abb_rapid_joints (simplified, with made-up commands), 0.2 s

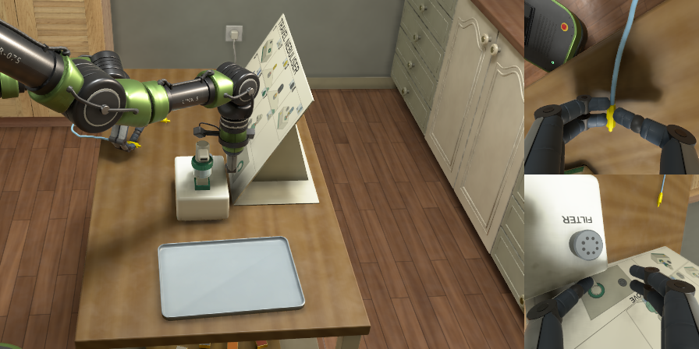R joints -5 38 44 -2 -84 -55, 713 -103 86, 29 52 -80, 40 69 60, 50, tips 0 -34 145, 12 33 146, -12 33 146. L joints -14 13 74 -24 -58 -131, 580 123 17, -5 -8 -100, 89 44 -8, 4, tips 0 10 126, 12 -10 130, -12 -11 130. Torso joints 722. Base. Camera -55 -1148 980, 52 62 -59, 79 -61 6
T_ROB_R: MoveAbsJ [-4.7,38.1,44.1,-2.3,-84.1,-55.3], v10, fine, tool0;
T_ROB_R: g_MoveTo 50.0;
T_ROB_R: Set_thumb [0.0,-34.2,145.3];
T_ROB_R: Set_index [11.5,32.9,146.2];
T_ROB_R: Set_middle [-11.5,32.9,146.4];
T_ROB_L: MoveAbsJ [-14.1,12.6,73.6,-24.2,-58.4,-130.7], v10, fine, tool0;
T_ROB_L: g_MoveTo 3.7;
T_ROB_L: Set_thumb [0.0,10.3,125.6];
T_ROB_L: Set_index [11.5,-10.2,130.1];
T_ROB_L: Set_middle [-11.5,-10.9,130.1];
Set_torso [722.4];
Set_base [0.0,0.0,0.0];

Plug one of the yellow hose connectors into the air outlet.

T_ROB_R: MoveAbsJ [-4.7,38.2,43.8,-2.3,-84.0,-55.3], v10, fine, tool0;
T_ROB_R: g_MoveTo 50.3;
T_ROB_R: Set_thumb [0.0,-34.5,145.3];
T_ROB_R: Set_index [11.5,33.5,146.1];
T_ROB_R: Set_middle [-11.5,33.5,146.3];
T_ROB_L: MoveAbsJ [-17.9,14.1,74.0,-20.5,-69.2,-119.0], v300, fine, tool0;
T_ROB_L: g_MoveTo 0.0;
T_ROB_L: Set_thumb [0.0,-3.7,116.1];
T_ROB_L: Set_index [11.5,4.1,121.6];
T_ROB_L: Set_middle [-11.5,3.3,121.6];
